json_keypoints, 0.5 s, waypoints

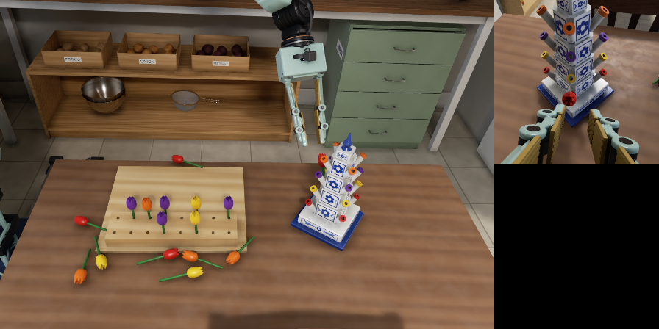R 1057 -100 166, 15 -65 -74, -99 -11 -11, 34. Base. Camera 791 -1002 870, 8 74 -66, 100 -6 5
{"arm": {"points": [1039.2, -21.6, 255.3, 1084.0, -97.0, 169.0, 1030.5, -102.8, 163.3]}, "base": [0.0, 0.0, 0.000]}

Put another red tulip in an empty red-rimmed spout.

{"arm": {"points": [962.1, 21.8, 231.7, 1011.7, -52.7, 147.3, 976.5, -85.0, 172.5]}, "base": [0.1, 0.0, 0.000]}
